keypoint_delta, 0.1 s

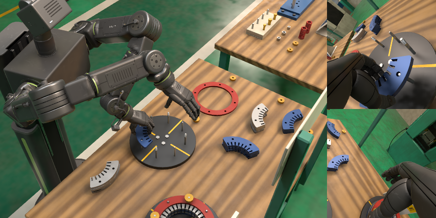R 51 836 795, 0 100 0, 94 0 -33, 81, tips 13 -10 103, 18 89 104, 3 90 105, -11 90 102, -24 88 86. L -94 1096 919, 0 100 9, -100 1 -9, 40, tips 13 -12 104, 17 -65 105, 3 -65 105, -11 -66 102, -23 -61 92. Base. Camera 1172, -1 72 69, 100 1 0

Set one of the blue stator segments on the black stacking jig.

R500500500 L500507500514500501484500499t500472493i500516497m500511496r501502500l500500500 B500500500
